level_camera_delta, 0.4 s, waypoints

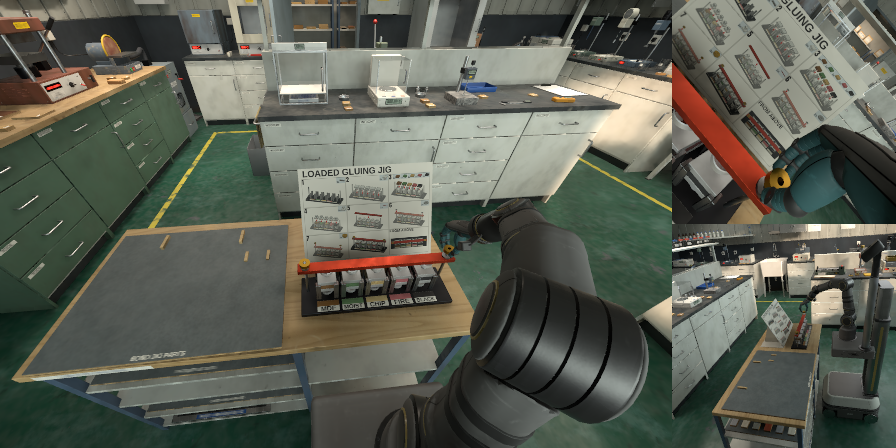R 294 479 439, -1 100 0, -19 0 98, 20, tips 13 23 105, 18 54 105, 3 56 105. Base. Camera 633, 0 67 75, 100 0 0

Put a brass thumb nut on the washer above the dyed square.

R503503499500400500485t501513496i499494498m501496498
